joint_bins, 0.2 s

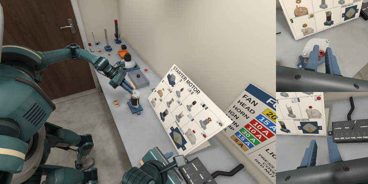R joints 48 76 -46 116 -119 50 29, 533 -331 197, 75 19 -64, 24 -97 -1, 24. L joints 66 48 -70 118 -128 55 33, 516 84 169, 59 -48 -65, -63 -78 0, 15. Torso joints 412. Base. Camera 352 -404 673, 28 64 -71, 93 -37 3

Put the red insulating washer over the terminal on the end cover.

128 128 128 128 128 128 128 56 127 124 127 124 123 126 128 30 128 128 128 128
